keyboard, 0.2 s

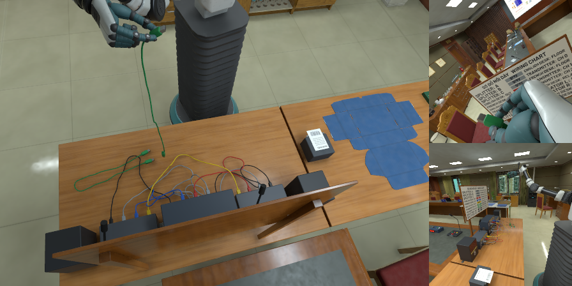R -108 451 502, 96 29 -1, -2 0 -100, 3, tips 16 34 124, 16 59 126, 7 45 63, -11 43 55, -23 42 51. Base. Camera 1231, 7 89 45, 100 -8 0

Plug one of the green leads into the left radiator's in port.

> d1 w1 x3 B 5 22 0.0
